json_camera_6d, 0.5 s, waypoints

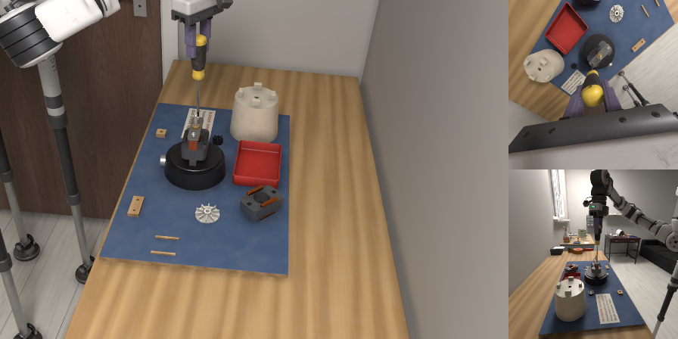R -121 -259 1145, -8 79 61, -59 46 -67, 32. Base. Camera 827, 8 -79 -61
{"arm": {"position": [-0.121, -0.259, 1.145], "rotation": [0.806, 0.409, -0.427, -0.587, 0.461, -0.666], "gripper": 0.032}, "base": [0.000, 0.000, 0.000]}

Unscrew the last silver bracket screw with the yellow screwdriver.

{"arm": {"position": [-0.119, -0.256, 1.145], "rotation": [0.975, 0.187, -0.117, -0.207, 0.589, -0.781], "gripper": 0.000}, "base": [0.000, 0.000, 0.000]}
